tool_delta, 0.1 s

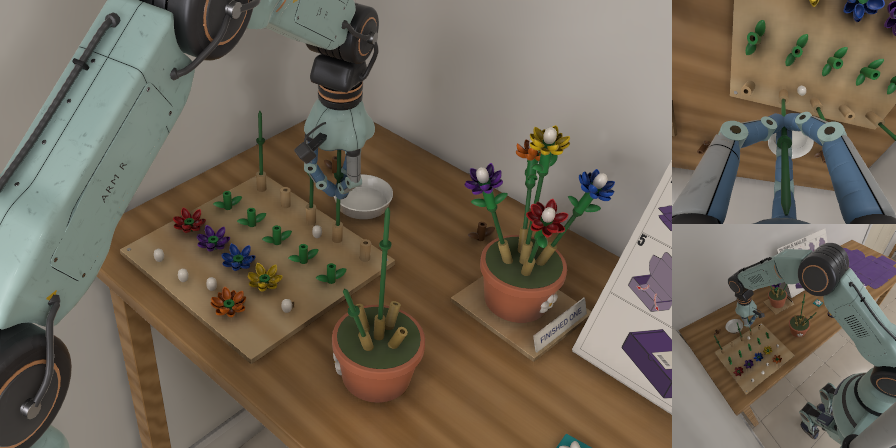R 16 768 1005, 0 100 1, -49 -1 87, 0, tips 0 -7 146, 7 4 146, -8 5 146. Base. Camera 1658, 1 64 77, 100 -2 0

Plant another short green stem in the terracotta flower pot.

R500500485500500500500t500511494i484490489m516490490 B500500500
